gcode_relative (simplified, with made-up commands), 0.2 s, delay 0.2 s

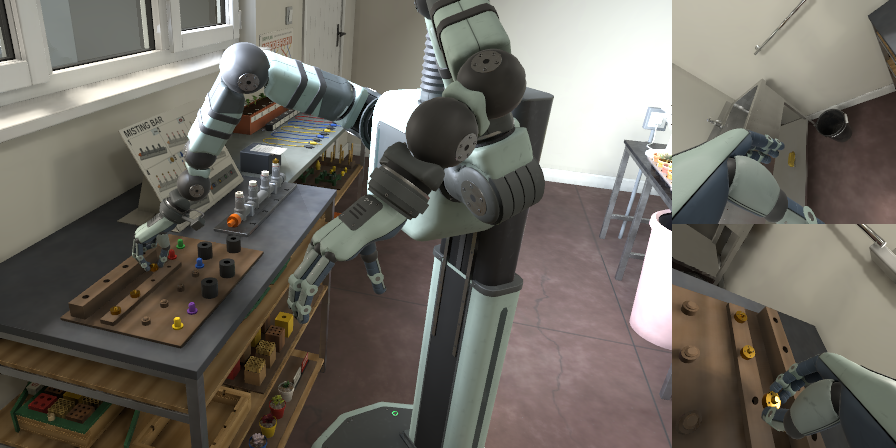R 539 -298 57, 2 -1 -100, 99 -10 2, 13, tips 12 25 104, 20 52 106, 5 50 105, -8 34 49. L 408 353 344, 0 0 -100, -100 0 0, 81, tips 13 10 103, 18 -89 104, 3 -89 105, -11 -90 102. Base. Camera 631 789 662, -40 -81 -43, -91 42 5

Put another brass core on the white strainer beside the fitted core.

T1 G91 G1 X-32.2 Y-33.1 Z11.4 A0.3 B-0.3 C-4.5 S0.0
T1 M100 (ring) 0.0 0.9 -0.8
